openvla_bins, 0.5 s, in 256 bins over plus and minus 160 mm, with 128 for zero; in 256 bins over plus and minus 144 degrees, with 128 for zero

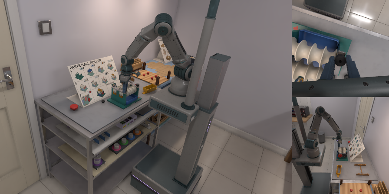R -149 -50 1418, -12 87 48, -23 45 -86, 24. Base. Camera 804, 12 -87 -48

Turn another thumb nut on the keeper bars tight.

128 127 128 128 128 128 82 128 128 128
